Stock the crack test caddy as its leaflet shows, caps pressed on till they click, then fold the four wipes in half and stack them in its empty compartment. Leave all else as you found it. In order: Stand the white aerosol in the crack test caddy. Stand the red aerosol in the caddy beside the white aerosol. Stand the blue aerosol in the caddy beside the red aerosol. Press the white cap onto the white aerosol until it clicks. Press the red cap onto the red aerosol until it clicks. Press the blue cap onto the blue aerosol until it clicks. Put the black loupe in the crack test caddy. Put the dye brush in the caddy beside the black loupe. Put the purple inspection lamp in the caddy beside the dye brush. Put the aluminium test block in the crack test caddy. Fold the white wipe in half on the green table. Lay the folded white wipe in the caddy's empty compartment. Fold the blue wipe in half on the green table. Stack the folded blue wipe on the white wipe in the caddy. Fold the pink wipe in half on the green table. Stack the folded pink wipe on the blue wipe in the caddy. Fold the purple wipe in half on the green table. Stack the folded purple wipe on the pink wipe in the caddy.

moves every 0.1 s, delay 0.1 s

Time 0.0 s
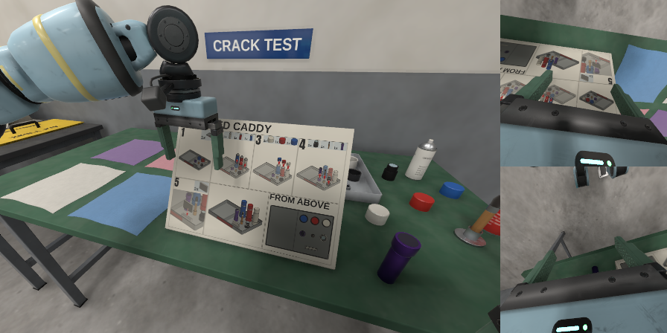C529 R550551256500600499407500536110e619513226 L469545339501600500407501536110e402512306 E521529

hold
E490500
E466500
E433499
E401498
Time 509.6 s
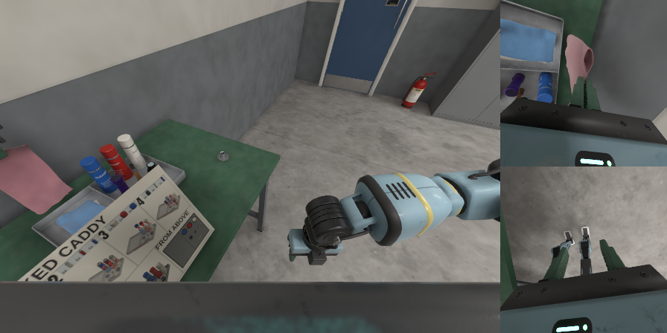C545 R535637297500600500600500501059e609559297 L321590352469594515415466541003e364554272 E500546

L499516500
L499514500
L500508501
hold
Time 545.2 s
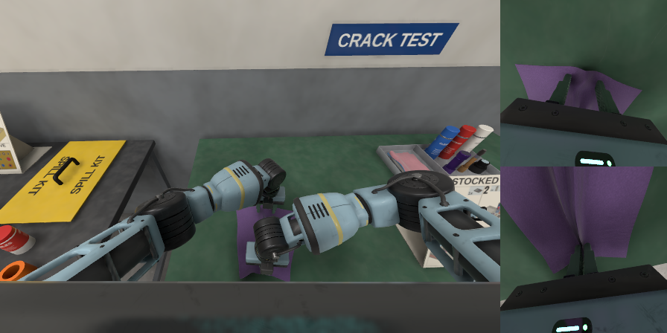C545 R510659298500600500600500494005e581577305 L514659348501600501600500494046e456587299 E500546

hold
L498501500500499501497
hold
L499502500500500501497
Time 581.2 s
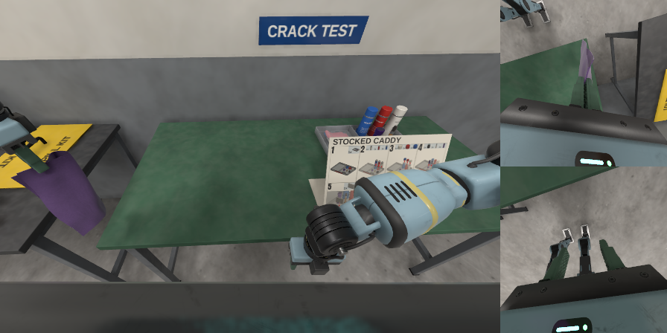C545 R535637292500600500600500501058e606551300 L376579328500600500410500543003e357551258 E500546

hold
hold
hold
hold
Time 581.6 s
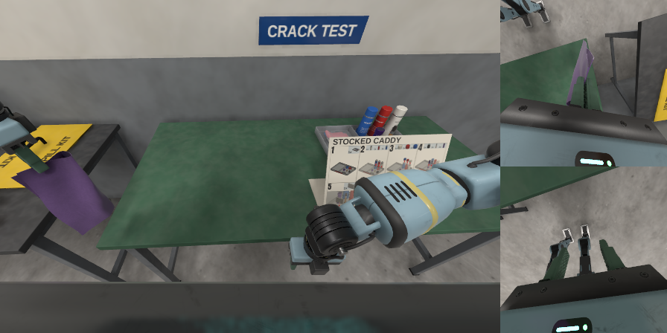C545 R535637292500600500600500501058e606551300 L376579328500600500410500543003e357551258 E500546

hold
hold
hold
hold
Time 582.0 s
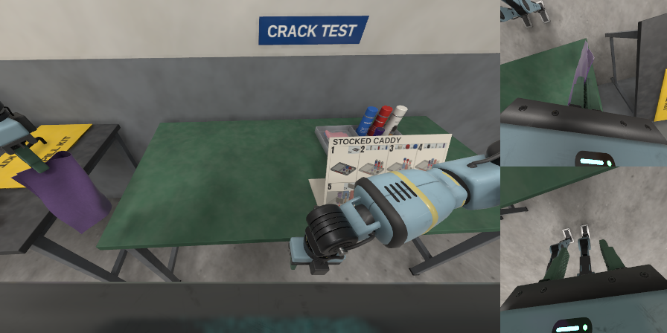C545 R535637292500600500600500501058e606551300 L376579328500600500410500543003e357551258 E500546

hold
hold
hold
hold
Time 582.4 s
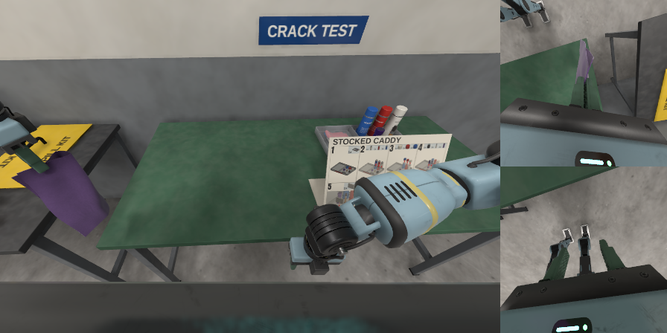C545 R535637292500600500600500501058e606551300 L376579328500600500410500543003e357551258 E500546

hold
hold
hold
hold
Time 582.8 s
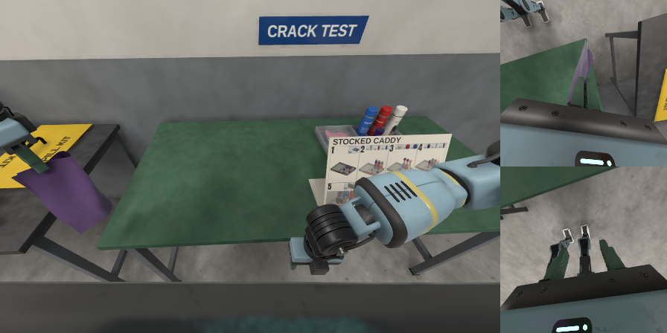C545 R535637292500600500600500501058e606551300 L376579328500600500410500543003e357551258 E500546

hold
hold
hold
hold
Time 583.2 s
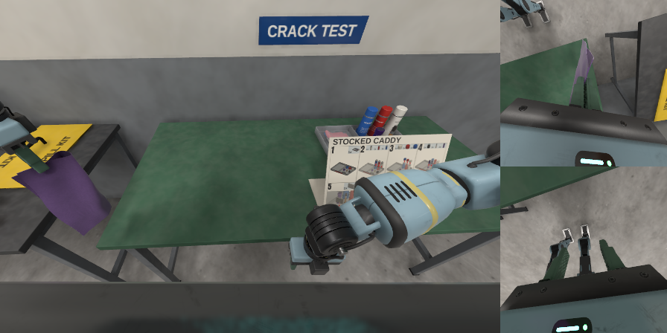C545 R535637292500600500600500501058e606551300 L376579328500600500410500543003e357551258 E500546

hold
hold
hold
hold
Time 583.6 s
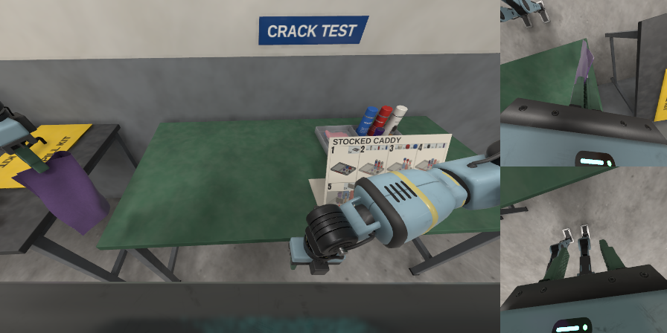C545 R535637292500600500600500501058e606551300 L376579328500600500410500543003e357551258 E500546

hold
hold
hold
hold
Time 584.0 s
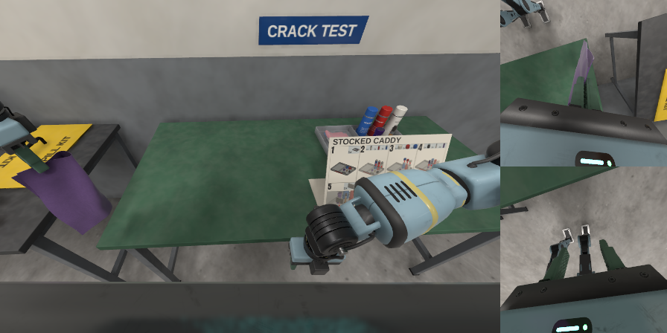C545 R535637292500600500600500501058e606551300 L376579328500600500410500543003e357551258 E500546

hold
B501498497
B503494490
B507488481
B510482472
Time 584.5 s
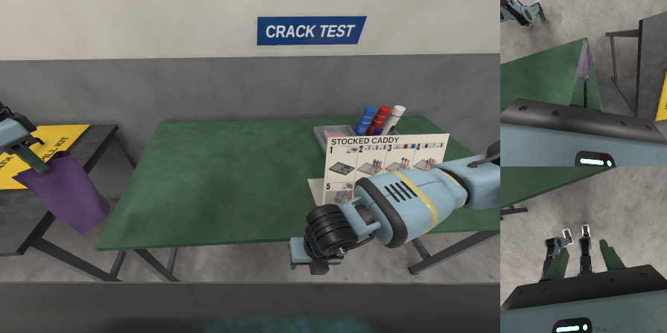C545 R536637292500600500600500501058e606551301 L376580328500600500410500543003e358551258 E500546

B512476463
B514472456
B515468451
B516466448
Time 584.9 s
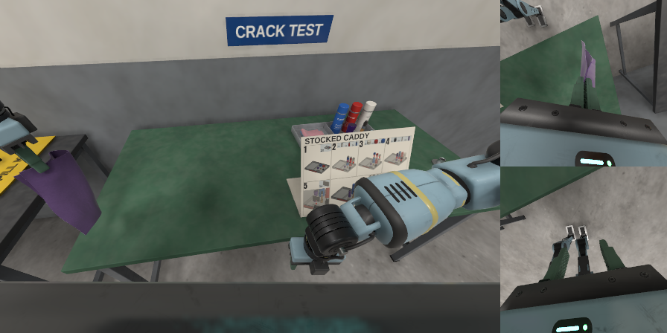C545 R536637292500600500600500501058e606551300 L376580328500600500410500543003e357551258 E500546

B517464445
B518463443
B518463443
B517465446
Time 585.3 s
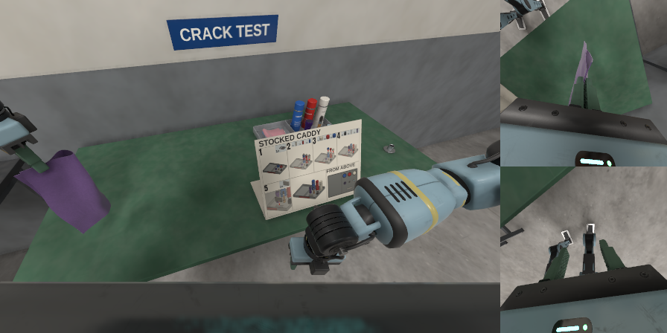C545 R535637292500600500600500501058e606551300 L376580328500600500410500543003e357551258 E500546

B515468450
B514471455
B512475461
B510480468
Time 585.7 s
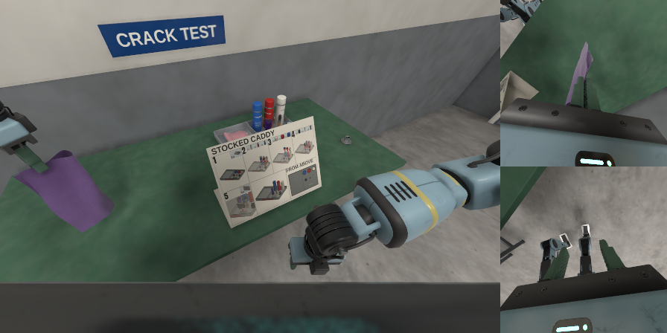C545 R535637292500600500600500502058e606551300 L376579328500600500410500543003e357551258 E500546

B508486477
B505491486
B503496493
B507498491
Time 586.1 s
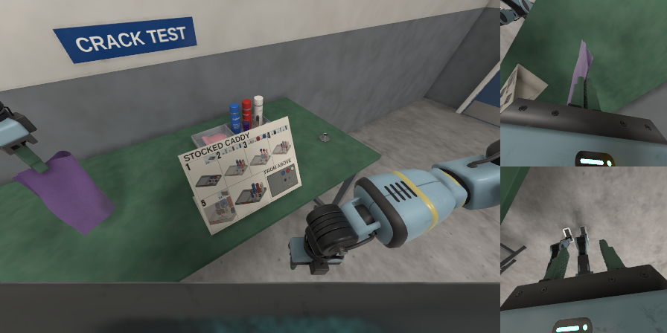C545 R535637292500600500600500502058e605551300 L376579328500600500410500543003e356551258 E500546

B516496479
B527491463
B538486450
B546483440
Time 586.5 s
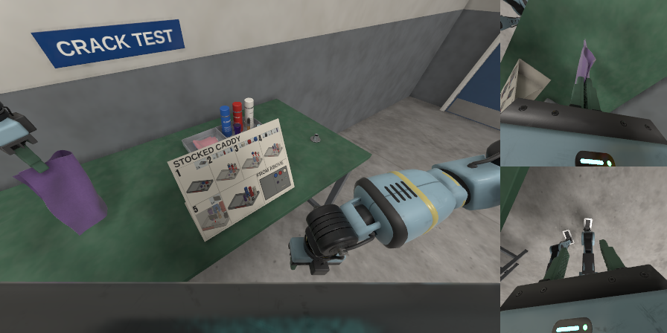C545 R536636292500600500600500501058e607551302 L376579329500600501410500543003e358551259 E500546

B551481433
B554480428
B554480427
B552481429
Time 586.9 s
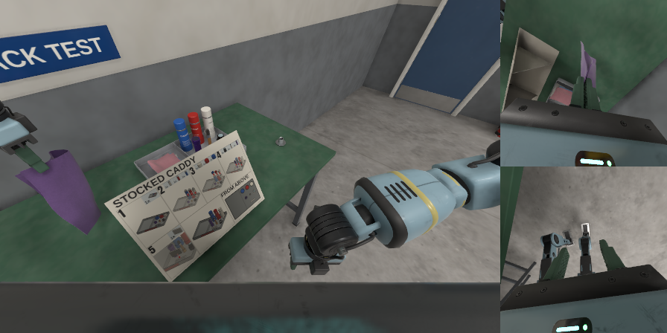C545 R536637292500600500600500501058e606551301 L376580328500600500410500543003e357551258 E500546

B548482435
B542484443
B534488454
B524492467
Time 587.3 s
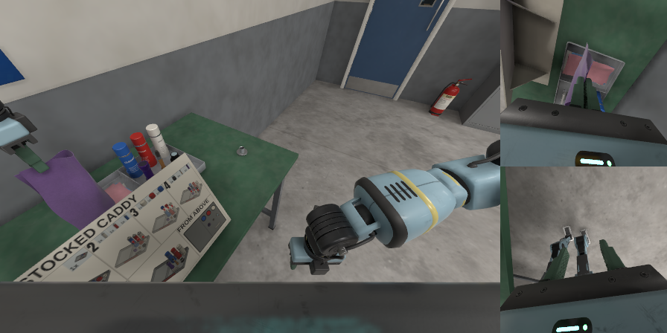C545 R535637291500600500600500501058e606551300 L376580328500600500410500543003e357551257 E500546

B514496482
hold
hold
hold
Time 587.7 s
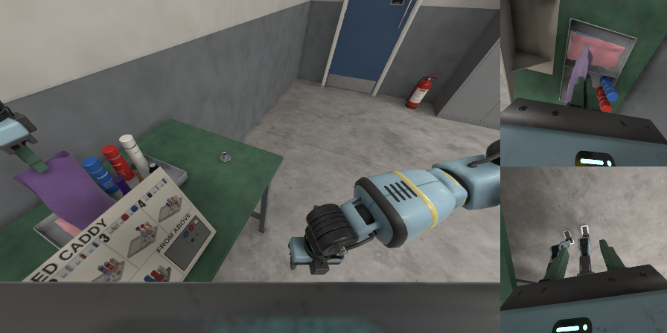C545 R535637292500600500600500502058e606551300 L376579328500600500410500543003e357551257 E500546

hold
hold
hold
hold
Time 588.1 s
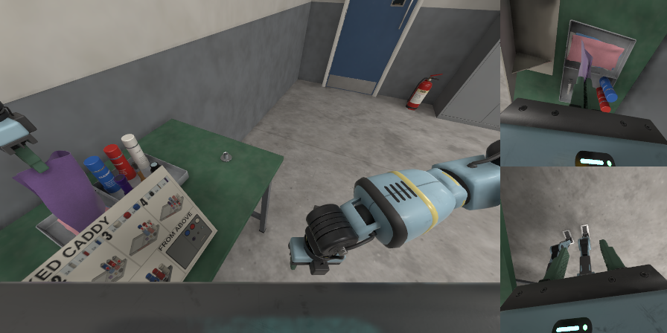C545 R535637292500600500600500501058e606551300 L376579328500600500410500543003e357551258 E500546

hold
hold
hold
hold
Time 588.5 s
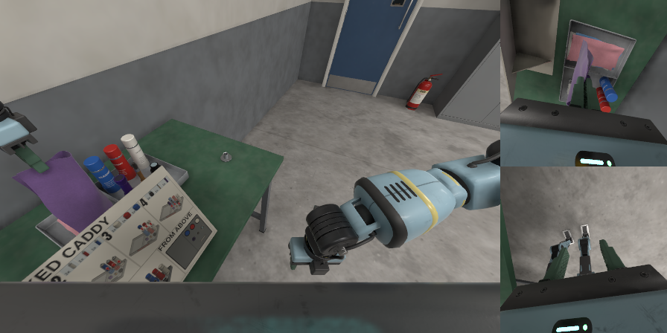C545 R535637292500600500600500501058e606551300 L376579328500600500410500543003e357551258 E500546

hold
hold
hold
hold
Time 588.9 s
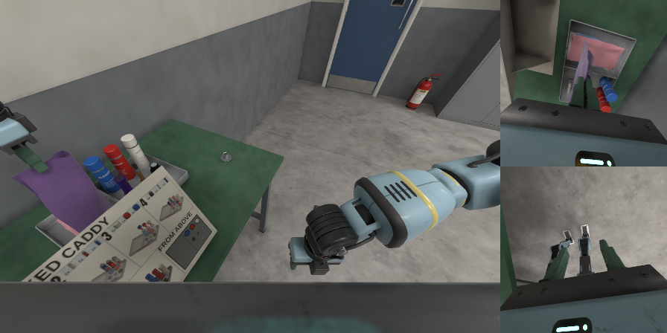C545 R535637292500600500600500502058e606551300 L376579328500600500410500543003e357551258 E500546

hold
hold
L493500503501500501500
L484501507501500503500
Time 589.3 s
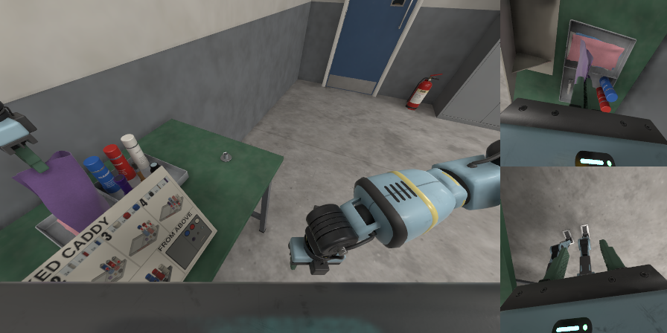C545 R535637292500600500600500501058e606551300 L376579328500600500410500543003e357551258 E500546

L473501511502500505500
L465501515503501506500
L460501518503501507500
L458501519504500508500
